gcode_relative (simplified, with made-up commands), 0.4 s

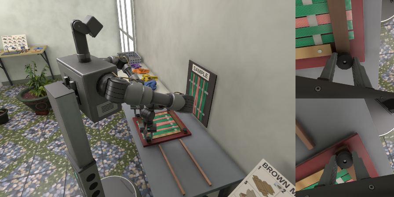R 302 -201 52, 0 0 -100, -75 66 0, 30. L 427 65 52, 0 0 -100, -70 72 0, 31. Base. Camera -292 -871 908, 57 64 -51, 74 -68 -3

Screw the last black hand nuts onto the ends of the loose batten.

T1 G91 G1 X-0.6 Y0.3 Z-0.1 A-0.2 B-0.5 C-19.7 S41.4
T2 G91 G1 X-0.2 Y-0.1 Z-0.3 A0.0 B0.0 C-19.8 S42.1
